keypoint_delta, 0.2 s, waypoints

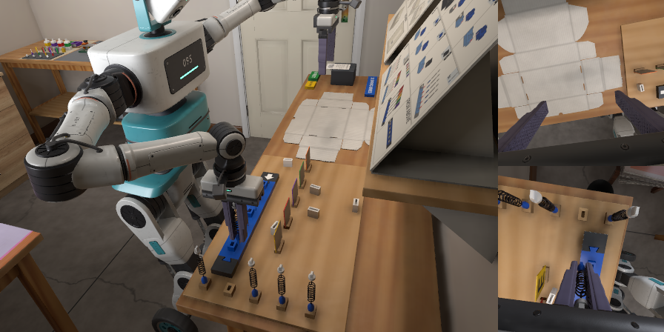R -75 609 608, -1 100 -1, -94 0 34, 15. L 232 416 1199, 0 100 0, -37 0 -93, 128. Base. Camera 700, -5 56 83, 100 8 0

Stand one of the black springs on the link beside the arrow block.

R514498552487500506514500496 L500500500
